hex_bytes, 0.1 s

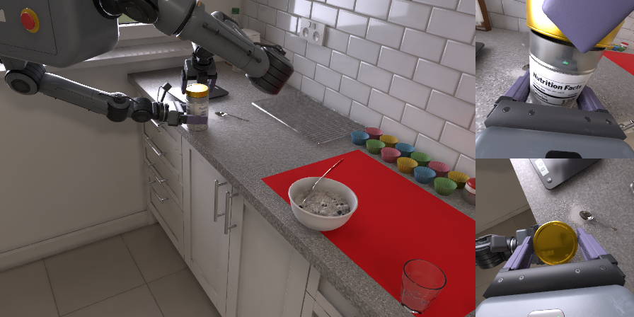R -114 526 1350, -15 87 48, 96 0 29, 85. L -100 625 1350, 94 17 29, 29 -1 -96, 81. Base. Camera 1581, 3 51 86, 100 -5 0

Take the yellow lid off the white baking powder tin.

8297FF7B980080080034F8008008008008008003E0800800800
